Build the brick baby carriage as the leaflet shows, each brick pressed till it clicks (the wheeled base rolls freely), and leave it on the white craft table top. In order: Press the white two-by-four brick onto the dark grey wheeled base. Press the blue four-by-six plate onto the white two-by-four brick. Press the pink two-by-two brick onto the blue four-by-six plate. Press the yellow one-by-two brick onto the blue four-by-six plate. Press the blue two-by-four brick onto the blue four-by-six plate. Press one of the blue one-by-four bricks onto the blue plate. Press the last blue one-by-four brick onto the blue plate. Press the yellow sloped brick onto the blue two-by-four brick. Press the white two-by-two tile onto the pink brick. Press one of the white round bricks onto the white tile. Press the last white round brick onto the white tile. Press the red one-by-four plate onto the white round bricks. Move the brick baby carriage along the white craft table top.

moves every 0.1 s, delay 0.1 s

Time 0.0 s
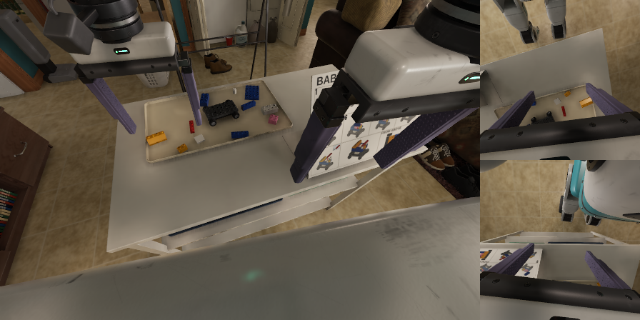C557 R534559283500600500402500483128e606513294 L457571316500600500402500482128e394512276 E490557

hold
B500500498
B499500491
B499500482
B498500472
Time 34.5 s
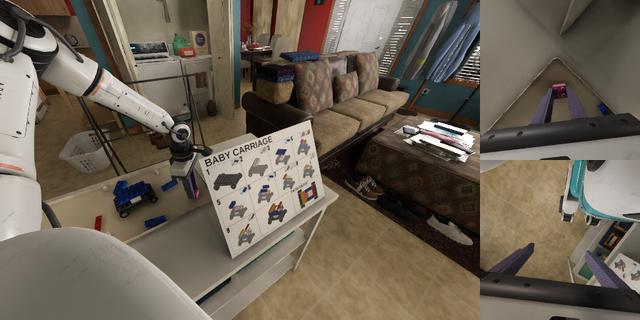C538 R559566237500600500418500558128e617519194 L452627360500600500493500400030e415506322 E535538

L457473497499481500500e475484473
L453475497499479501500
L450478497500478501500
L449483495500478501500
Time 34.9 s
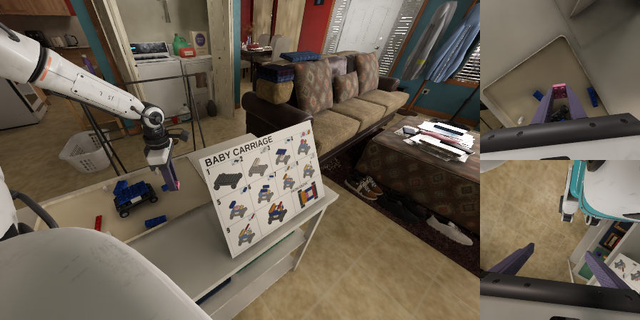C538 R559566237500600500418500558128e617519194 L432614359501600500524500403030e401498307 E535538

L448491494499479501500
L448497493499479501500
L455502493500482501500
L464504494500486501500
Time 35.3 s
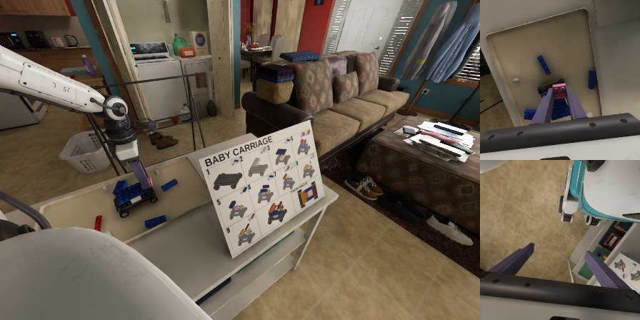C538 R559566237500600500418500558128e617519194 L410611356501600500553500415030e395496299 E535538

L475506497500490501500
L486508498500494501500
L494506499
hold
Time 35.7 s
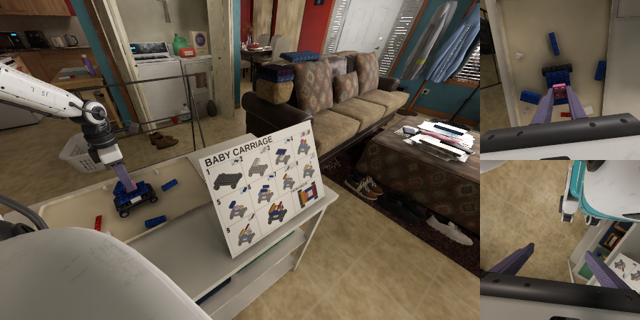C538 R559566237500600501418500558128e617519194 L401613355500600500564500423030e393497298 E535538

hold
hold
L500501501
L500503501
L501505500
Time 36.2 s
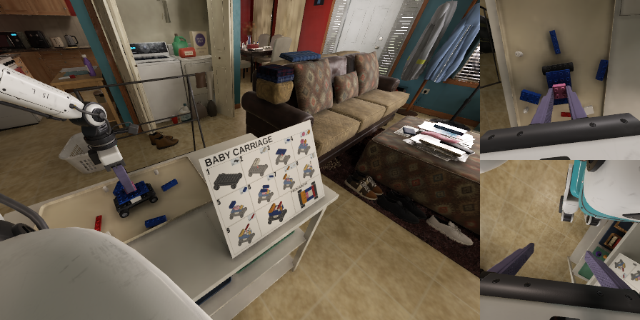C538 R559566237500600501418500558128e617519194 L400614355500600500564500423030e393497298 E535538

L501505500500501500500
L500504500
L500503500
hold
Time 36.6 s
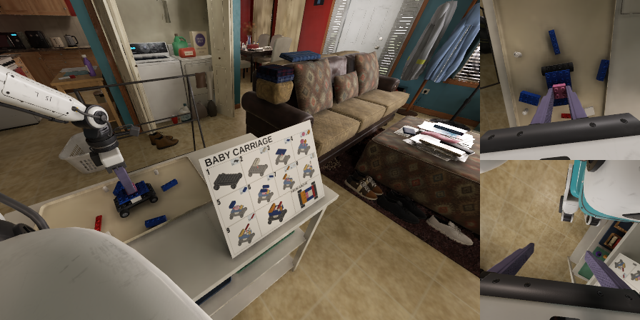C538 R559566237500600501418500558128e617519194 L400615355500600500563500422030e393498299 E535538

L500503500
hold
hold
L499507500
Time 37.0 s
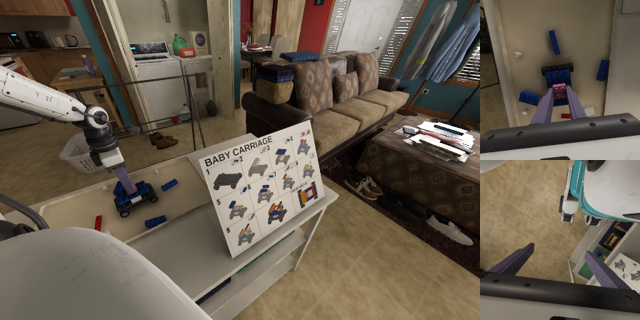C538 R559566237500600501418500558128e617519194 L400616355500600500563500422030e393498299 E535538

L499510500
L499509500
hold
L499504499
